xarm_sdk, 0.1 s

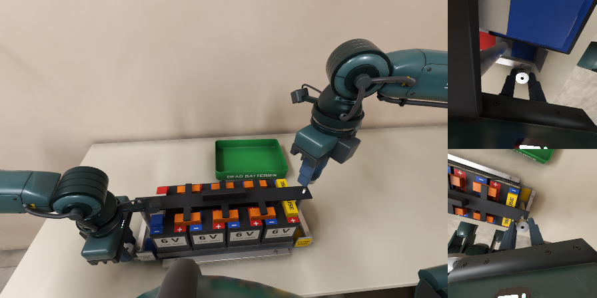R 339 -228 179, -1 0 -100, 42 -91 0, 25. L 326 162 28, 0 0 -100, -100 9 0, 25. Base. Head -10 42. Camera 112 -14 485, 73 -13 -67, -17 -98 0
right.set_servo_cartesian([338.8, -228.0, 179.4, 179.9, 0.4, 24.8])
right.set_gripper_position(192)
left.set_servo_cartesian([325.9, 162.2, 27.5, -179.9, 0.0, -95.0])
left.set_gripper_position(193)
base.move(0.0, 0.0, 0.0)
head.move(-10.0, 42.0)

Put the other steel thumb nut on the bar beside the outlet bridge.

right.set_servo_cartesian([337.9, -228.0, 161.0, 180.1, 0.2, 24.8])
right.set_gripper_position(0)
left.set_servo_cartesian([325.7, 162.3, 72.6, -180.0, 0.1, -95.0])
left.set_gripper_position(1)
